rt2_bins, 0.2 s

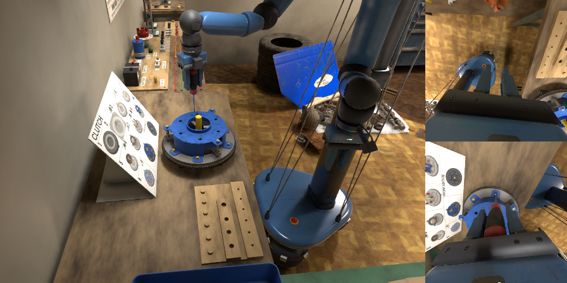R 594 44 242, 0 0 -100, -88 -47 0, 42. L 223 472 202, 1 2 -100, 99 -14 1, 24. Base. Camera 625 1011 742, -9 -78 -63, -99 10 1

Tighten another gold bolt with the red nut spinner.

0 128 128 128 128 128 219 140 128 128 128 128 128 128 189 128 128 128
